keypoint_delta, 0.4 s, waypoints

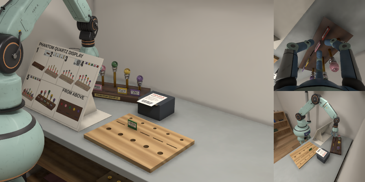R -221 585 1600, -1 100 1, 36 0 93, 34, tips 0 -25 146, 22 13 147, -21 12 146. Base. Camera 683, 0 38 92, 100 -1 0

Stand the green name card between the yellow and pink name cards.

R607490404493499496508499499t500499501i500500500m501500500 B500500500
